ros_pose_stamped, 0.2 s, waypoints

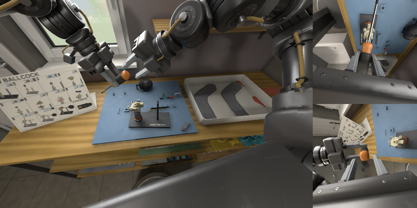R 452 -31 1201, 38 68 -62, -5 -66 -75, 46. L 485 31 1150, -11 -38 -92, 90 -43 7, 31. Base. Head -16 50. Camera 124 -22 1398, 62 -18 -76, -28 -96 0
right_pose: {position: {x: 0.4516, y: -0.0313, z: 1.2011}, orientation: {x: -0.895, y: 0.100, z: -0.166, w: 0.401}}
right_gripper: {position: 0.0455}
left_pose: {position: {x: 0.4848, y: 0.0309, z: 1.1500}, orientation: {x: 0.832, y: 0.515, z: -0.150, w: 0.137}}
left_gripper: {position: 0.0313}
base: {forward: 0.0000, left: 0.0000, turn_left: 0.000}
head: {pan: -0.280, tilt: 0.865}

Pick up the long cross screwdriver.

right_pose: {position: {x: 0.4645, y: -0.0089, z: 1.1810}, orientation: {x: -0.896, y: 0.104, z: -0.163, w: 0.399}}
left_pose: {position: {x: 0.4855, y: 0.0317, z: 1.1498}, orientation: {x: 0.832, y: 0.515, z: -0.150, w: 0.137}}
left_gripper: {position: 0.0008}
